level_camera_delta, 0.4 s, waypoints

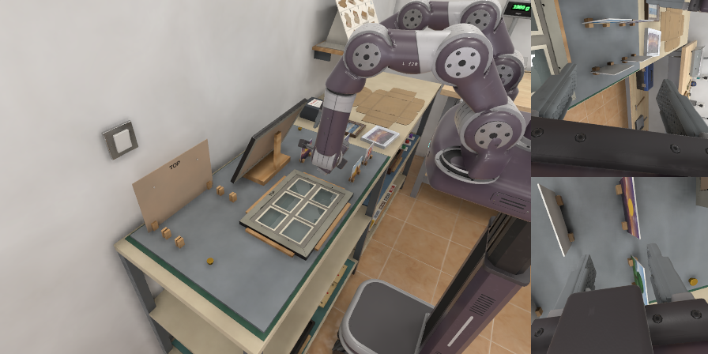R 239 618 1100, -30 95 -4, -80 -22 56, 62. L 232 574 839, 33 55 77, 55 -77 32, 92. Base. Camera 758, 0 62 79, 100 0 0

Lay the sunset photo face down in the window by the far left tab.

R488508505492500497456 L500500500500500500500 B500500500
